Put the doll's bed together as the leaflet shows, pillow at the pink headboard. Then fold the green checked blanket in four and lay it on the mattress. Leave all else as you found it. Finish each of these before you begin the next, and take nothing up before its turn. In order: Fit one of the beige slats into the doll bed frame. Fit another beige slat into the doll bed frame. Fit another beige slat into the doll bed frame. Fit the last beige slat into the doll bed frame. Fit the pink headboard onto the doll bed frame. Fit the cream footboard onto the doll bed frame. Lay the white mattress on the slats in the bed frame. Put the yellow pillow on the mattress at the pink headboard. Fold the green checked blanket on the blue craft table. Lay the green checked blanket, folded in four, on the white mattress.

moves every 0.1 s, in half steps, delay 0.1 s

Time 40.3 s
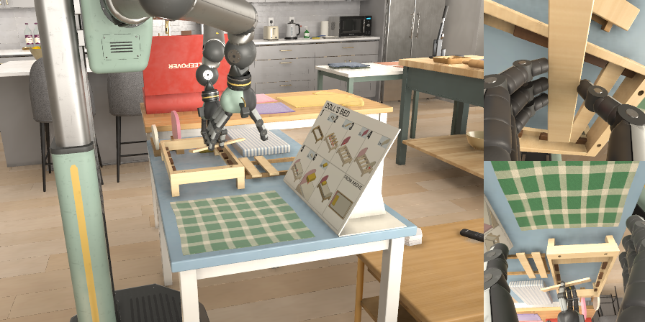C518 R491573542493597525403500475126t500425645i523574647m500574647r477574647e463485461 L471600630511599489548485414029t500523644i523476646m500476646r477476646e469490702

L442496488498534496500
L448500490498530496500e501506497
L462510493499522498500
L479518496499512498500
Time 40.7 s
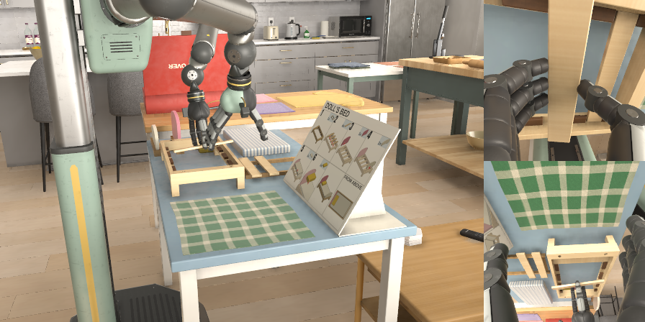C518 R491573542493597525403500475126t500425645i523574647m500574647r477574647e463484461 L459600627511598485524483405029t500523644i523476646m500476646r477476646e469493701

L489514500
L494504502500502500500
hold
hold
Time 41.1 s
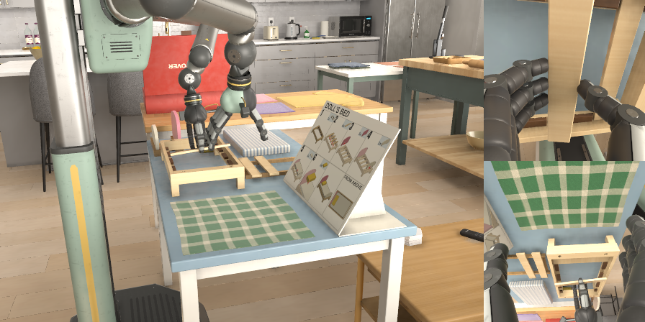C518 R491573542493597525403500475126t500425645i523574647m500574647r477574647e463484461 L458602627511598484522482404029t500523644i523476646m500476646r477476646e469495702

L497506499
L498512496501500502500
L497518497
L496520500
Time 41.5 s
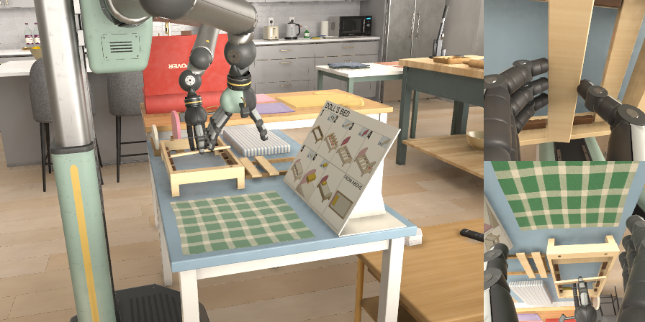C518 R491573542493597525403500475126t500425645i523574647m500574647r477574647e463484461 L458604626510598485522483404029t500523644i523476646m500476646r477476646e469496701

L492514501
L489508500t500478492
L493512499
L497518499500500504500e489526509
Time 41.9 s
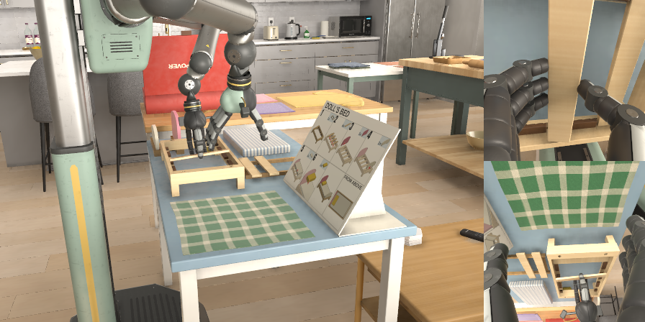C518 R491573542493597525403500475126t500425645i523574647m500574647r477574647e463484461 L457608626510598485522483404029t500523644i523476646m500476646r477476646e469499700

L498522501498500510500e482528514
L499522503498500510500e485522515
L500514504498500505500e488514512
L498506505501500502500
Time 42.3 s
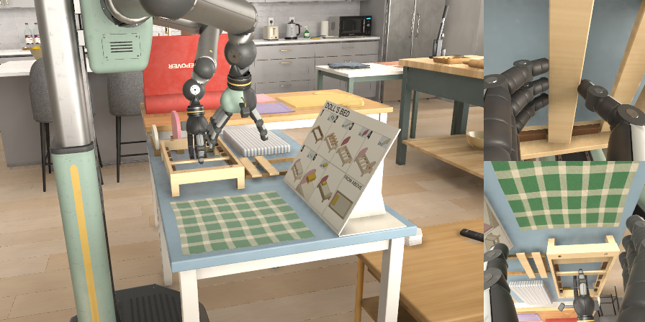C518 R491573542493597525403500475126t500425645i523574647m500574647r477574647e463484461 L457612626503599483523483404029t500523645i523477646m500477646r477477646e466505703

L497502503507500501500t500479492i500512496m500512496r500512496
L498502501515500504500
L499504498517500504500
L499504498514500503500
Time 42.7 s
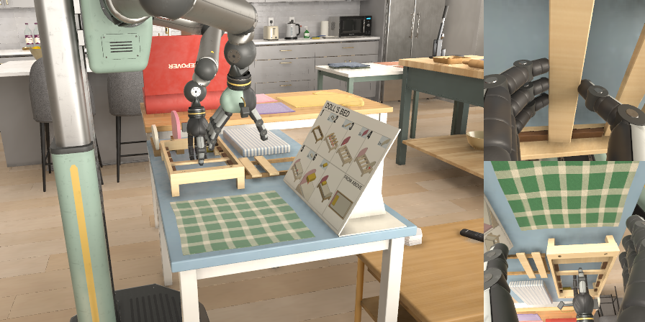C518 R491573542493597525403500475126t500425645i523574647m500574647r477574647e463484461 L457613626501600491523491403029t500524645i523477646m500477646r477477646e469505698

hold
L498500501503500501500
hold
hold
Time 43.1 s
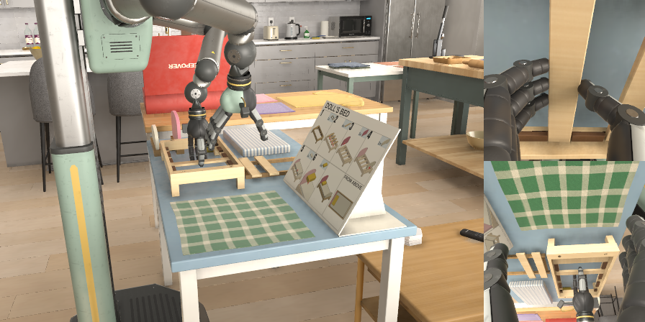C518 R491573542493597525403500475126t500425645i523574647m500574647r477574647e463484461 L457614626500600496523496403029t500524645i523477646m500477646r477477646e472505692

Lt500483494i500509497m500509497r500509497
Lt500494498i500503499m500503499r500503499
L497500503t500501500i500500501m500499500r500499500
L497498503i500499500
L497490503m500499500r500499500
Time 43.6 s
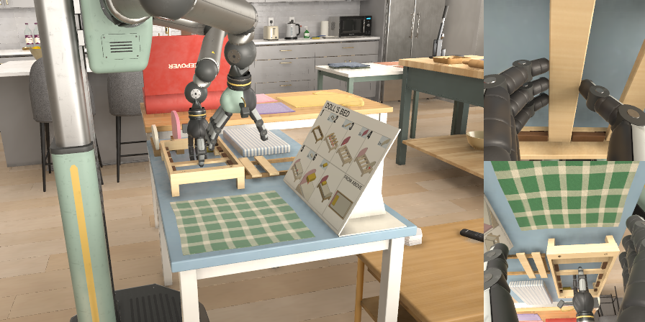C518 R491573542493597525403500475126t500425645i523574647m500574647r477574647e463484461 L457614626500600496523496403032t500526645i523476647m500476646r477476646e472505692

L499478503t500500499i500499500m500499500r500499500
L498458501t500502500i500497500m500497500r500497500
L499444503500498500500t500503500
L513456505500490500500t500504500
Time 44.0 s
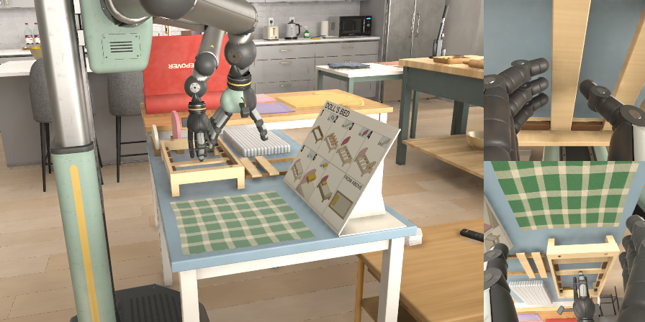C518 R491573542493597525403500475126t500425645i523574647m500574647r477574647e463484461 L457607627500600496523496403035t500527645i523474646m500474646r477474646e472502693

L528476510500478500500r500498500
L537490510500470500500i500499500m500499500
L542496510502466499500
L542500512502464499500
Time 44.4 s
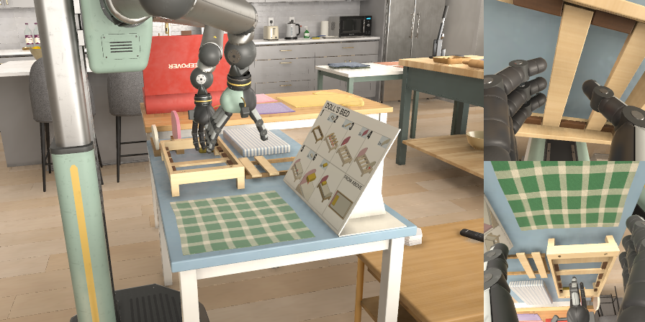C518 R491573542493597525403500475126t500425645i523574647m500574647r477574647e463484461 L464602628501600496540496408040t500530645i523472646m500472646r477472646e472496696

L543498514500464500500
L543498514500462500500
L545500513500462500500
L545500513500464500500e500494500
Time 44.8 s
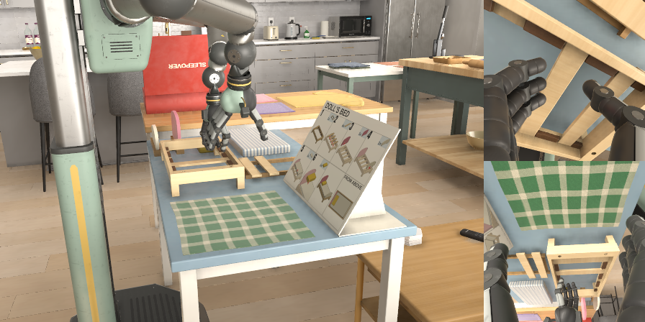C518 R491573542493597525403500475126t500425645i523574647m500574647r477574647e463484461 L475602631501600497567497426041t500530645i523472646m500472646r477471646e471496698

L545500513500464500500
L542498512500464500500
L541498513503464501500
L545498513502464499500
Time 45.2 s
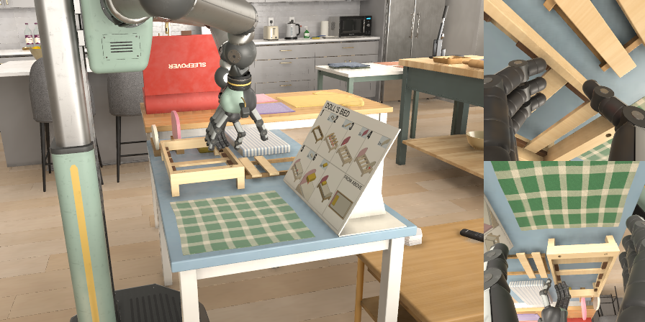C518 R491573542493597525403500475126t500425645i523574647m500574647r477574647e463484461 L484602633501600498583498444041t500530645i523472646m500472646r477471646e471495698

L549500513500464500500
L548500514500464500500
L545500513500464500500
L545500513500462500500
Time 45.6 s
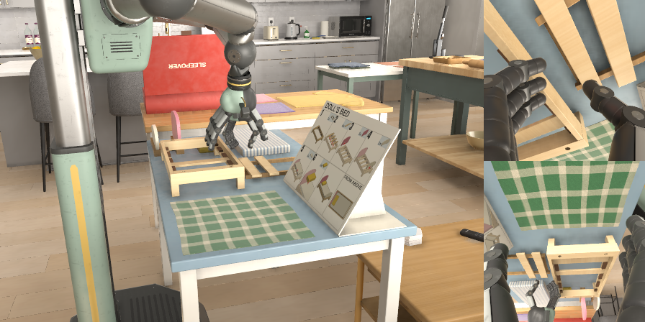C518 R491573542493597525403500475126t500425645i523574647m500574647r477574647e463484461 L495603636501600499595499469041t500530645i523472646m500472646r477471646e471496698

L545500513500464500500
L545502513500464500500
L542504512500464500500
L541504513500464500500
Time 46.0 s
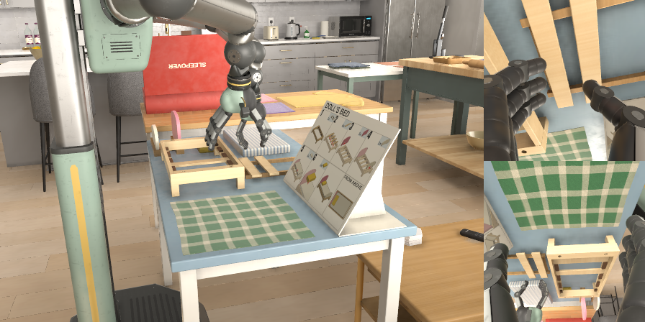C518 R491573542493597525403500475126t500425645i523574647m500574647r477574647e463484461 L506604639500600500600500500041t500530645i523472646m500472646r477471646e472498695

L541502513500466500500
L533502512500472500500
L523500507500480500500
L511500504500490500500
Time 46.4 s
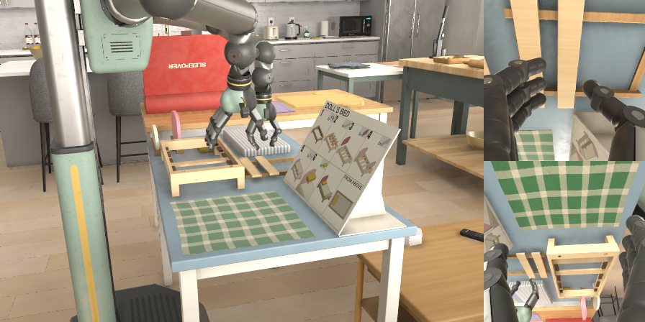C518 R491573542493597525403500475126t500425645i523574647m500574647r477574647e463485461 L514604641500600500598500522041t500530645i523472646m500472646r477471646e473500693

hold
hold
hold
L499522503
L501544502
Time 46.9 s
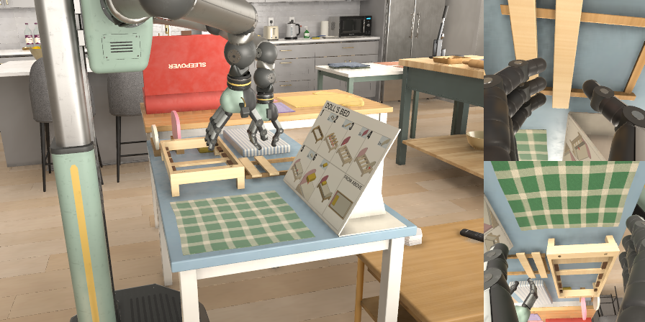C518 R491573542493597525403500475126t500425645i523574647m500574647r477574647e463484461 L515605641500600500597500523041t500530645i523472646m500472646r477471646e473501692

L498552501
L497550499
L498542501
L498534501
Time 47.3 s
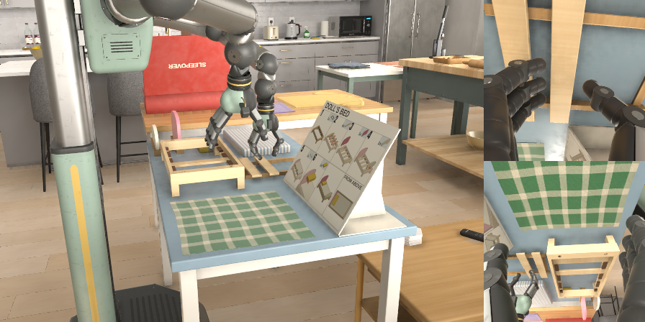C518 R491573542493597525403500475126t500425645i523574647m500574647r477574647e463484461 L515615641499600500597501523041t500530645i523472646m500472646r477471646e473506689

L498528501
L496526502
L499516503
hold
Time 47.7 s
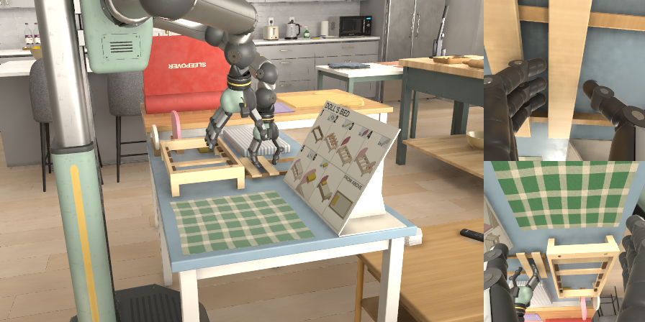C518 R491573542493597525403500475126t500425645i523574647m500574647r477574647e463484461 L515623641500600500597500523041t500530645i523472646m500472646r477471646e473511687

hold
hold
Lt500497500i500503500m500503500r500503500
Lt500496500i500505500m500504500r500504500
Lt500495500m500504500r500504500
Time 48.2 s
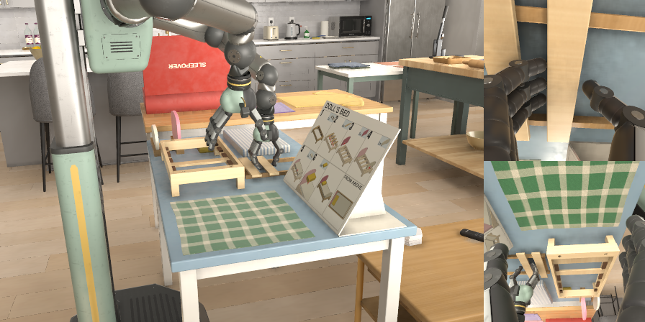C518 R491573542493597525403500475126t500425645i523574647m500574647r477574647e463484461 L515623641500600500597500523039t500529645i523473646m500473646r477473646e473511687

Lt500496500i500505500m500504500r500504500
Lt500496500i500504500m500504500r500504500
Lt500499500i500501500m500499500r500499500
Lt500489497i500504499m500504499r500504499
Lt500479492i500509497m500509497r500510497
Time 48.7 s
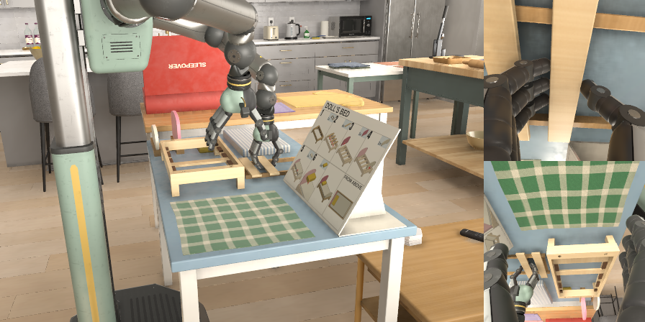C518 R491573542493597525403500475126t500425645i523574647m500574647r477574647e463484461 L515623641500600500597500523033t500527645i523477647m500476646r477475647e473511687

Lt500473488i500514495m500514495r500514495
Lt500475489
Li500515495m500515496r500515496
Lt500475490
L496484502e504486500
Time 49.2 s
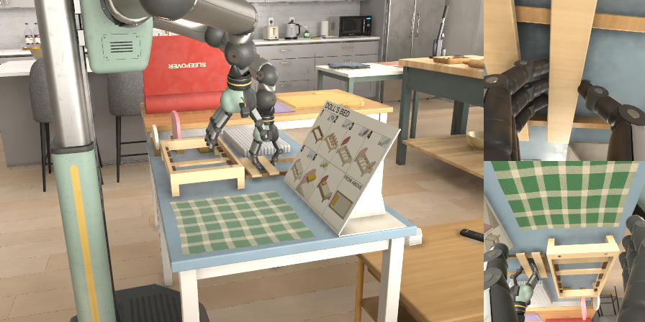C518 R491573542493597525403500475126t500425645i523574647m500574647r477574647e463484461 L515623641500600500597500523029t500524644i523477646m500477646r477476646e473511687

L494458501
L486446502501508497500
L469452505501520497500
L459456505501530497500
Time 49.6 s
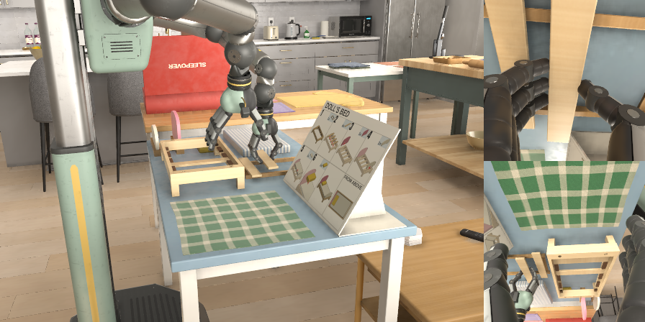C518 R491573542493597525403500475126t500425645i523574647m500574647r477574647e463484461 L514616641501600500598499520029t500524644i523477646m500477646r477476646e473506690

L450456506501536497500
L448454505503538497500
L448454505503536497500
L448464505501534497500
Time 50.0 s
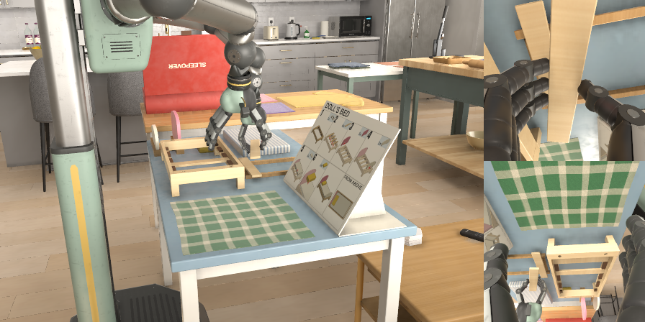C518 R491573542493597525403500475126t500425645i523574647m500574647r477574647e463484461 L502605642504600501600496491029t500524644i523477646m500477646r477476646e470497700

L446480506498534496500t500476491m500514496
L447492508498536496500
L448496510498538496500
L449496507498536496500e483490525
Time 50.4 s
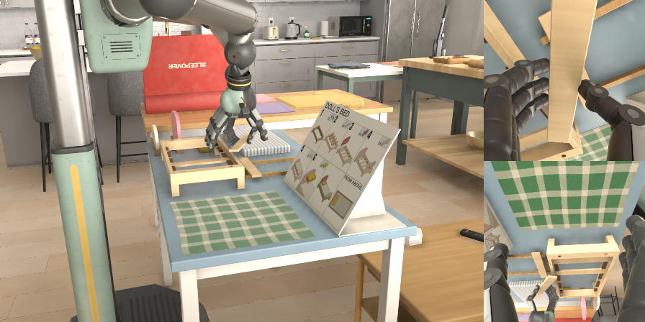C518 R491573542493597525403500475126t500425645i523574647m500574647r477574647e463484461 L492601643507600500595494468029t500524644i523477646m500477646r477477646e466494705

L446496506498536496500e483488525
L446496506498538496500
L447496508498538496500
L445496509497538497500
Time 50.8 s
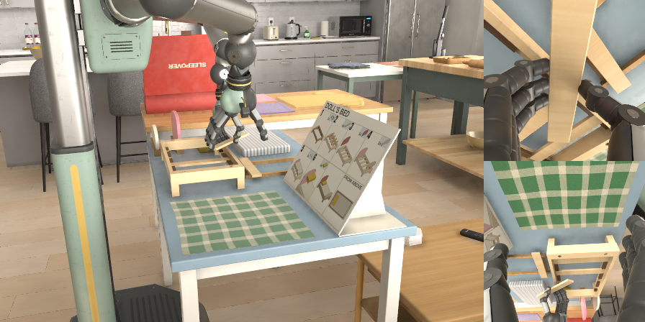C518 R491573542493597525403500475126t500425645i523574647m500574647r477574647e463484461 L480601645509599496579490440029t500524644i523477646m500477646r477477646e461492713

L445498509497536497500
L447498508498536496500t500477491i500514496m500513496r500513496
L446496506498536494500
L446496506498538494500
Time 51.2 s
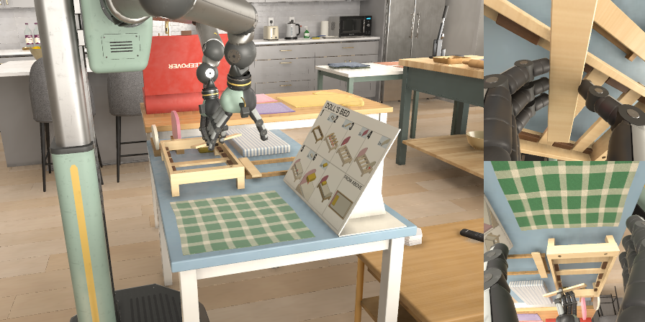C518 R491573542493597525403500475126t500425645i523574647m500574647r477574647e463484461 L470600646510599492562487422029t500524644i523477646m500477646r477477646e456493717

L445498509498538496500
L447498508498536496500
L450498506498536496500e455518533
L461504506498528496500e456524528
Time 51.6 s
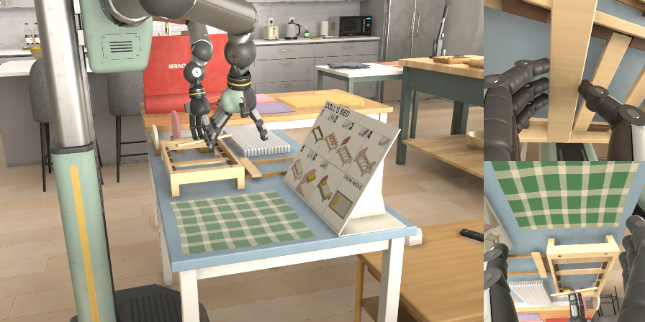C518 R491573542493597525403500475126t500425645i523574647m500574647r477574647e463484461 L457600648511599487534484407029t500524644i523477646m500477646r477477646e446495726

L472514506499518498500
L482516504
L492508501500502500500
hold
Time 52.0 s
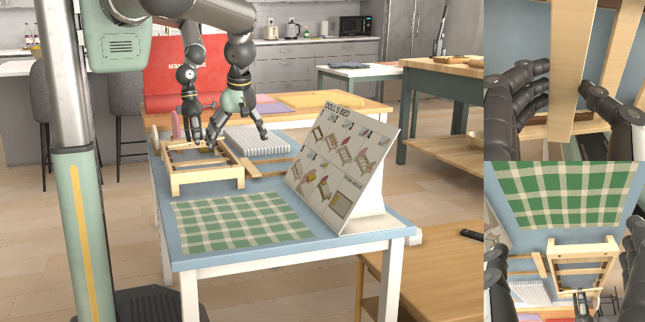C518 R491573542493597525403500475126t500425645i523574647m500574647r477574647e463484461 L452602648510598485522483404029t500524644i523477646m500477646r477477646e442498728

hold
hold
L500504500499498498500
L501512497
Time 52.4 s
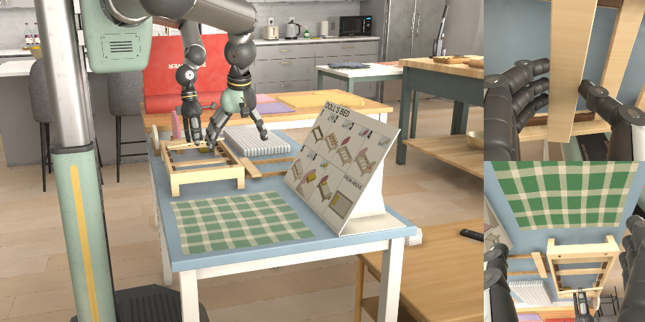C518 R491573542493597525403500475126t500425645i523574647m500574647r477574647e463484461 L452602648510598485522483404029t500524644i523477646m500477646r477477646e442498728

L499518498
L498520501
L493514499
L490508498
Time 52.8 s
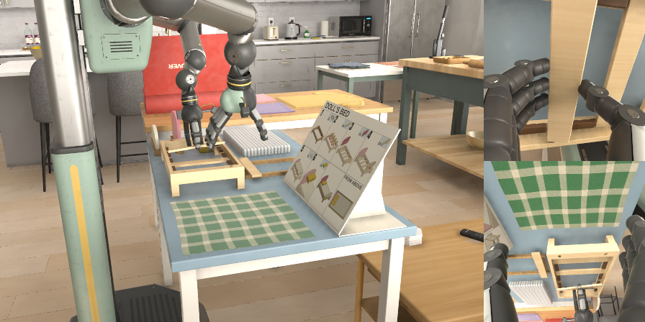C518 R491573542493597525403500475126t500425645i523574647m500574647r477574647e463484461 L452606648511598485523482404029t500524644i523477646m500477646r477477646e441501727

L493512499498500501500
L496518500498500505500
L498522501498500510500
L501522502498500510500
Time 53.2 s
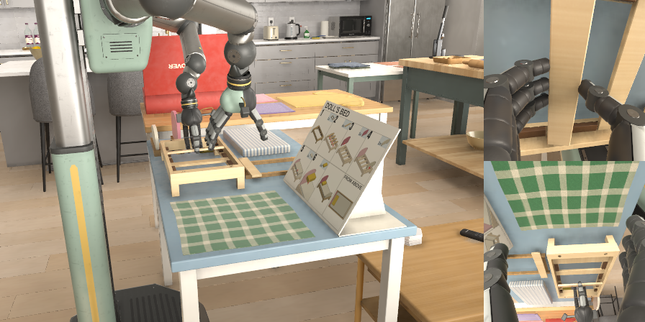C518 R491573542493597525403500475126t500425645i523574647m500574647r477574647e463484461 L451610648508598484524482405029t500524644i523477647m500477646r477477646e441503727

L501514502
L500504504501500502500
L497502503508500503500
L498504501517500504500
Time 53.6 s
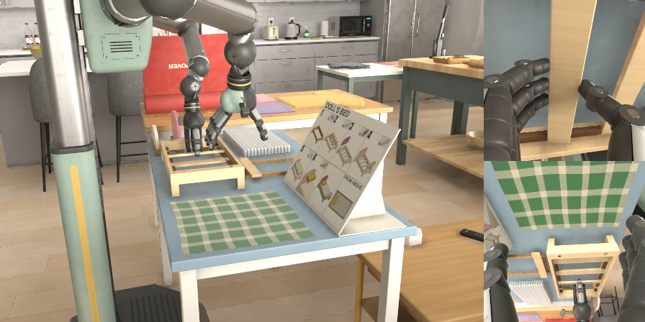C518 R491573542493597525403500475126t500425645i523574647m500574647r477574647e463484461 L452612648504599484525483405029t500524644i523478647m500477646r477477646e442504726

L499506498517500504500
L499506498514500503500
hold
Lt500478491
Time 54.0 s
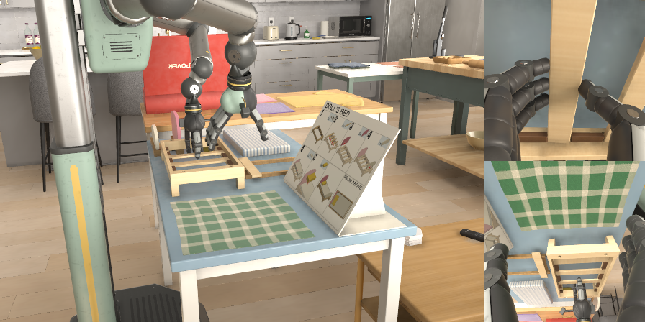C518 R491573542493597525403500475126t500425645i523574647m500574647r477574647e463484461 L452614648501600495525495403029t500524644i523478647m500477646r477477646e452506718

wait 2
Lt500483494i500510497m500509497r500509497
L499498503t500494498i500503499m500503499r500503499
Lt500501500i500499500m500499500r500499500
L497498503
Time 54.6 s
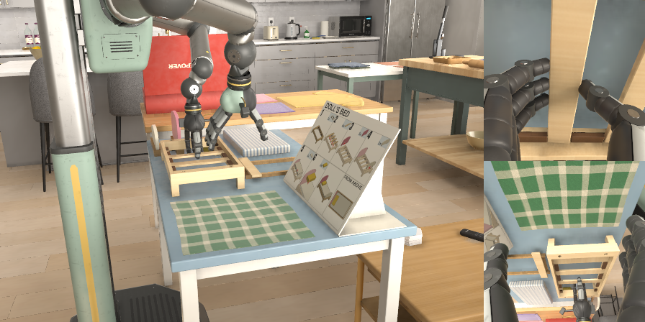C518 R491573542493597525403500475126t500425645i523574647m500574647r477574647e463484461 L452614648501600495525495403031t500525644i523477647m500477646r477476646e452505718

L497490503i500499500m500499500r500499500
L497480503t500500499i500499500m500499500r500499500
L498460501t500502500i500497500m500497500r500497500
L500446500500498500500t500506500i500492500m500493500r500493500
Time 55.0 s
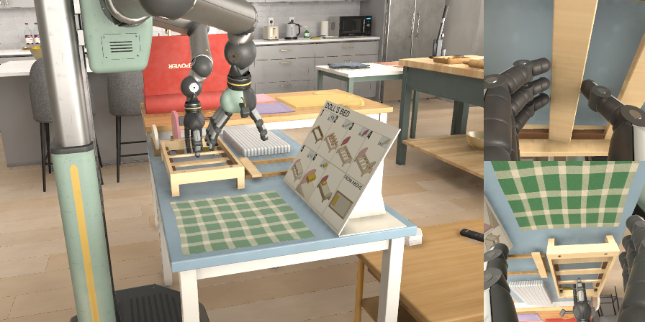C518 R491573542493597525403500475126t500425645i523574647m500574647r477574647e463484461 L452611649501600495525495403034t500527645i523476647m500476646r477475646e452504718

L512454497501490502500t500510500i500490500m500490500r500490500
L525472493501480502500t500512500i500488500m500489500r500489500
L532488493501470502500t500511500i500489500m500489500r500490500e521482484
L536496493500466500500r500493500e518488486
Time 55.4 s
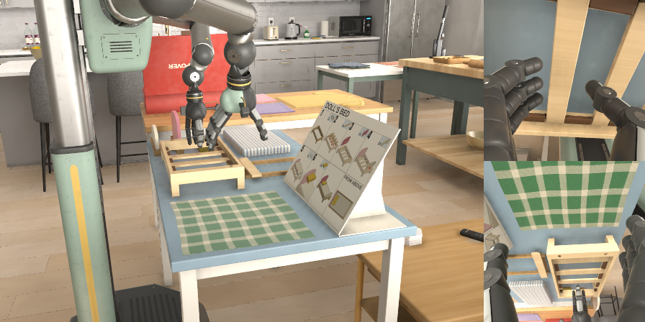C518 R491573542493597525403500475126t500425645i523574647m500574647r477574647e463484461 L454603648501600496532495405051t500535645i523466647m500466646r477466646e455498718

L536498493500464500500e513498485
L538498492500464500500
L538500492501464502500
L540500491501464502500
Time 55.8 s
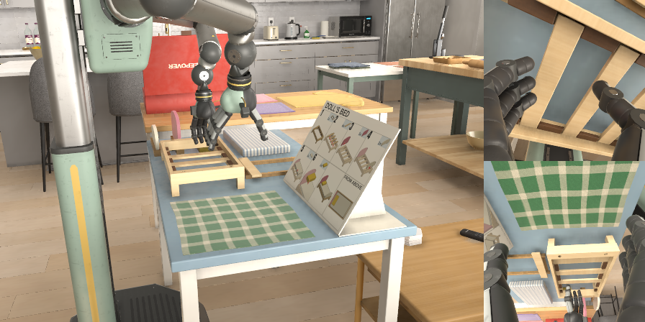C518 R491573542493597525403500475126t500425645i523574647m500574647r477574647e463484461 L464602646502600496559496420065t500542645i523459647m500459646r477460646e459497714

L540498491500464500500
L540498491500464500500
L539500494500464500500
L541500493500464500500
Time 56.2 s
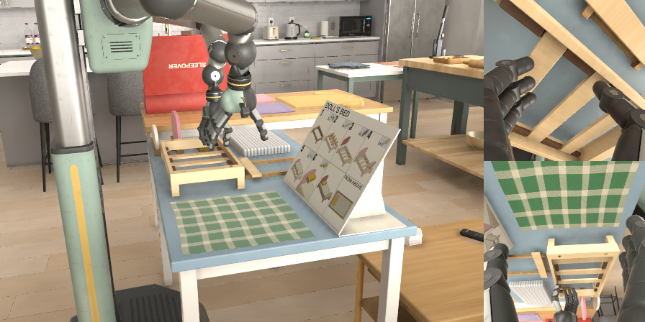C518 R491573542493597525403500475126t500425645i523574647m500574647r477574647e463484461 L474602644501600497579497439065t500542645i523459647m500459646r477460646e462498710

L540498491501464502500
L540498491500464500500
L541500493500462500500
L539498494500464500500
